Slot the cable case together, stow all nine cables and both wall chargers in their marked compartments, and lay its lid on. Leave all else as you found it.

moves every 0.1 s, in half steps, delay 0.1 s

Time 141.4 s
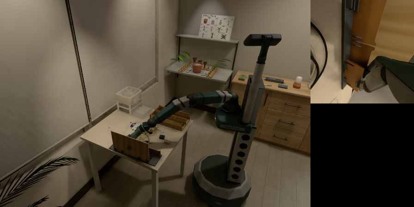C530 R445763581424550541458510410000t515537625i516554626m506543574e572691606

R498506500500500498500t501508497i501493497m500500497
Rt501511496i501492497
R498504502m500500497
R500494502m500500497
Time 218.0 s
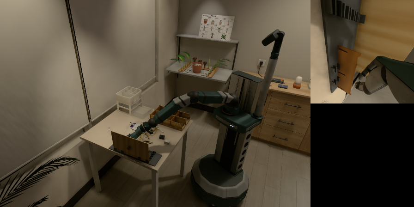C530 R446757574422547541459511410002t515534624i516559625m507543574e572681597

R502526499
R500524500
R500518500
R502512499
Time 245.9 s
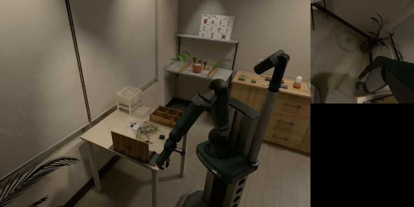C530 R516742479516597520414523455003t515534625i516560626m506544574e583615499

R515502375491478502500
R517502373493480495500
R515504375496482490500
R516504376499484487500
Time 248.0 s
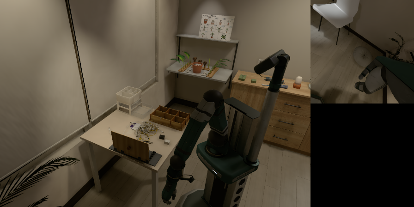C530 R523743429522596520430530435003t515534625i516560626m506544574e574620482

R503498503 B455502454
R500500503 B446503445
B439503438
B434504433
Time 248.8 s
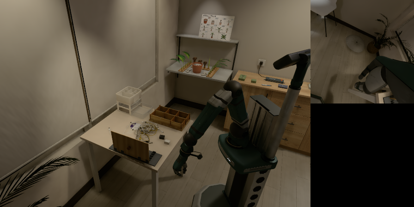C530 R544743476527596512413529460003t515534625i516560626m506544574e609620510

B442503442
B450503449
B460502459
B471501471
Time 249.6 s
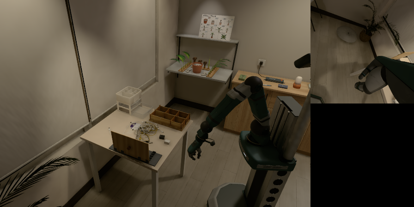C530 R568742504529596506406529481003t515534625i516560626m506544574e639620522

R495502503 B533500464
B543499452
B552498442
B560497434
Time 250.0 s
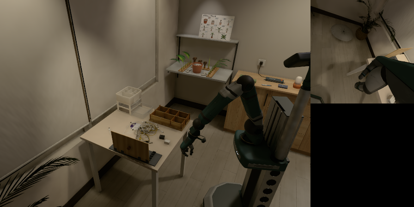C530 R554742515529596504405529488003t515534625i516560626m506544574e626620527

R500502502 B566496429
B569495427
B569495426
B567495429
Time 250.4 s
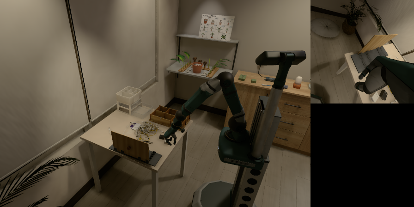C530 R528743544529596498405529507003t515534625i516560626m506544574e601620543

B564496433
R500498502 B558496440
B550497449
B540498460
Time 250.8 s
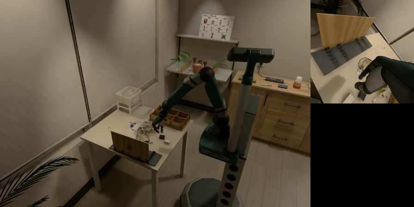C530 R506743582528596492408530527003t515534625i516560626m506544574e576620566

R501498498 B529498473
B516499484
R503498497
hold
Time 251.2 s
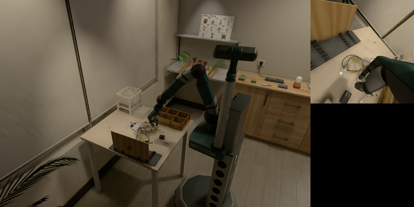C530 R500743596528595490410530533003t515534625i516560626m506544574e571620573

hold
hold
B500500500
R500494500
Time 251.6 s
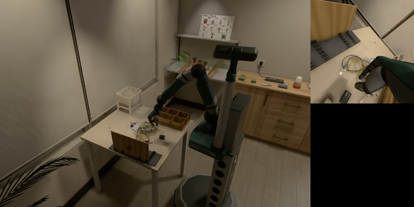C530 R501742595528596490410529533003t515534625i516560626m506544574e571620573

R500484500e500484500
R500470500e498470501
R500460500e498458501
R500452500e504456499
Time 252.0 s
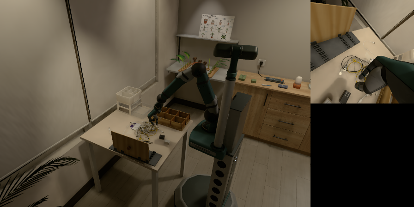C530 R501739595528596490410529533003t515534625i516560626m506544574e571617573

R500446500e508454498
R500450500e504454499
R500454500e502454499
R500458500e498456501
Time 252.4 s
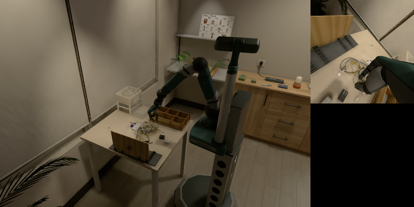C530 R501728595528596490410529533003t515534625i516560626m506544574e572605573

R500458500e498456501
R500458500e498456501
R500456500e500456500
R500456500e500456500
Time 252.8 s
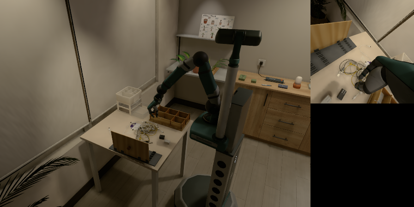C530 R501719595528596490410529533003t515534625i516560626m506544574e572596573

R500456500e500456500
R500456500e500456500
R500456500e500456500
R500456500e500456500
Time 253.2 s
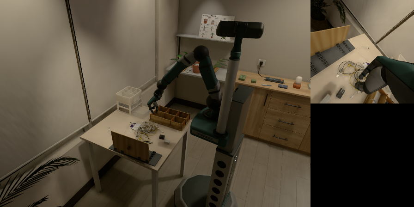C530 R501711595528596490410529533003t515534625i516560626m506544574e572589573

R500456500e500456500
R500460500e498456501
R500468500e492460502
R501480502e492472502
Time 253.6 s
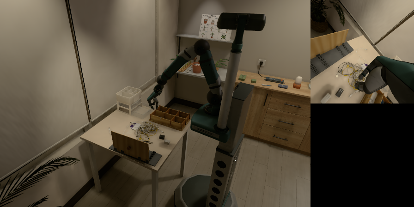C530 R501701595528596490410529533003t515534625i516560626m506544574e571578573

Re496486501
R502498499
hold
hold
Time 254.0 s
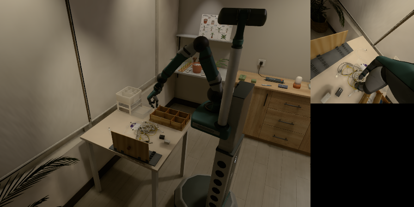C530 R501699595528596490410529533003t515534625i516560626m506544574e571577573

hold
hold
Rt500493502i500509502m500500506
Rt500478502i500523502m499505524
Rt500465500i503532500m498529544
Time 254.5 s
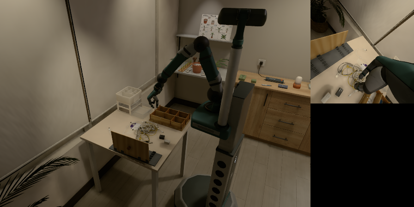C530 R501699595528596490410529533017t515525626i515571628m506544584e571577573

Rt501464497i506532497m499551541
Rt500474496i506522497m500551523
Rt500487497i505513497m503532505
Rm502517500
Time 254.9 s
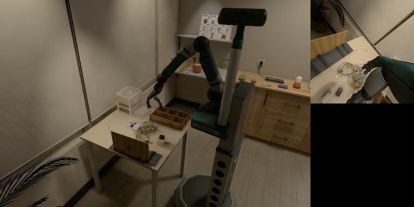C530 R501699595528596490410529533093t515491624i521603625m505595626e571577573

hold
hold
E501500
E515502
E543506
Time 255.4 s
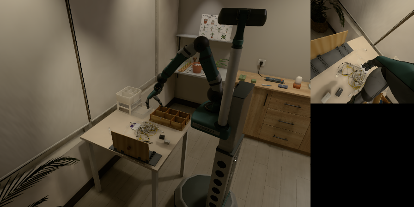C530 R501699595528596490410529533096t515488623i523606624m506606625e571577573

E578510
E609514
E628517
E629517
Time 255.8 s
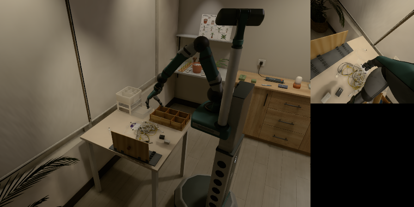C530 R501699595528596490410529533096t515488623i523606624m506606625e571577573

E614515
E583511
hold
hold
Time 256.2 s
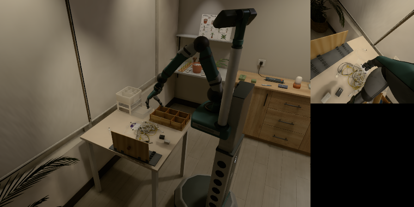C530 R501699595528596490410529533096t515488623i523606624m506606625e571577573

hold
hold
hold
hold
hold
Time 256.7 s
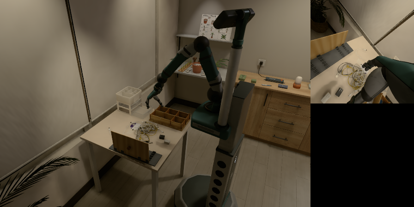C530 R501699595528596490410529533096t515488623i523606624m506606625e571577573

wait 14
R510540503501500505500t500510502i501492502m500494500
R520582505506500510500t500517501i501484501m500488500
R525606505506500513500t500515501i500485501m500488500
R525604505508500514500t500504500i500491500m500488500
